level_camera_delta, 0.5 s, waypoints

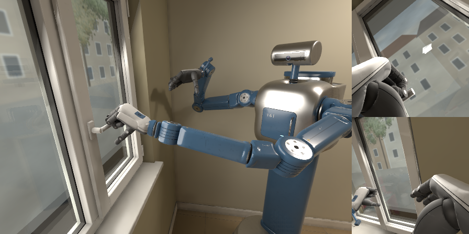R 45 147 1057, -24 61 -76, -96 -26 9, 136, tips 21 -16 175, 30 148 177, 6 149 178, -18 150 173, -40 147 146. L -297 244 693, -89 41 17, 40 91 -8, 53, tips 21 15 175, 29 -60 90, 8 -57 89, -14 -54 83, -31 -53 77. Camera 1697, -1 30 95, 100 4 0

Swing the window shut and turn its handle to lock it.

R498501500 L495517499488500502499t501499500i500500500m500500502r500500500l501500500
